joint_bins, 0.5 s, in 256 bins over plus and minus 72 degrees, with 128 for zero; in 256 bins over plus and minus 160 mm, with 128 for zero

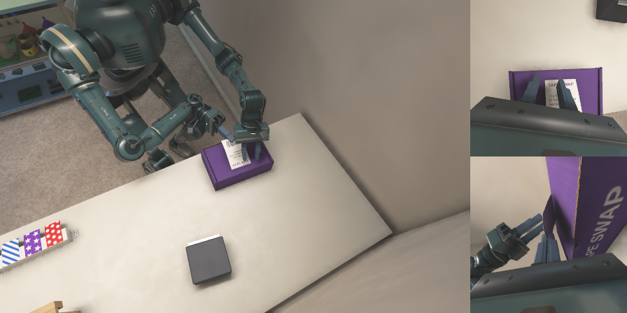R joints 55 14 -95 102 -30 -98 7, 512 -18 113, 99 -14 -10, -10 2 -99, 0. L joints 60 -3 -40 63 38 -88 -4, 613 -37 127, 30 -30 -90, -70 -72 1, 34. Torso joints 318. Base. Camera 803 -434 915, -26 40 -88, 79 61 4

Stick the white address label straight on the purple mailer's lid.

126 128 127 125 126 129 131 0 123 125 124 126 124 134 131 79 128 128 128 128
